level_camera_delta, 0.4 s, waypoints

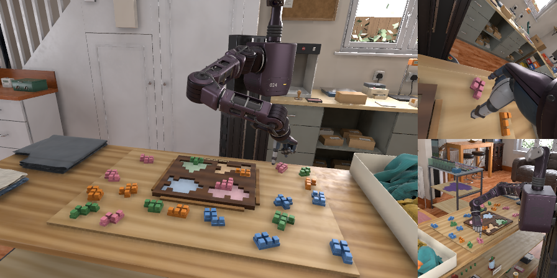R 269 378 799, 0 100 0, 71 -1 71, 53, tips 13 -5 104, 12 84 105, 5 36 62, -8 34 56, -18 32 50. Base. Camera 444, 1 36 93, 100 -3 0

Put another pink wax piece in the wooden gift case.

R522514514500488500501t500499500i500500500m500501500r500500499l501500500 B500500500
